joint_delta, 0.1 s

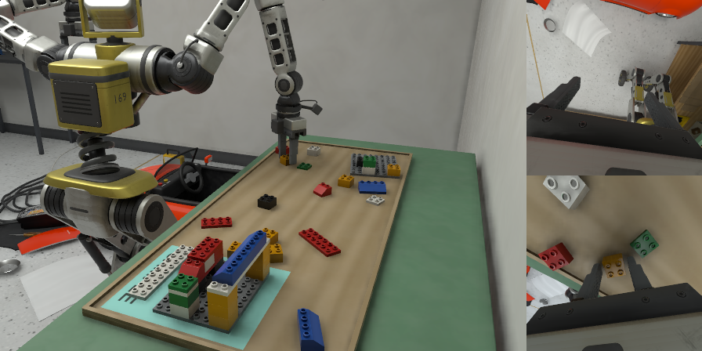R joints 153 21 127 136 40 16 -57, 190 -437 849, 0 0 -100, -61 -79 0, 44. L joints 14 113 12 118 123 -101 31, 288 364 1074, 0 0 -100, 0 -100 0, 110. Torso joints 339. Base. Camera -951 -834 1272, 86 36 -37, 38 -92 0

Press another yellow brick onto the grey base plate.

R500500500500500500500460 B500500500
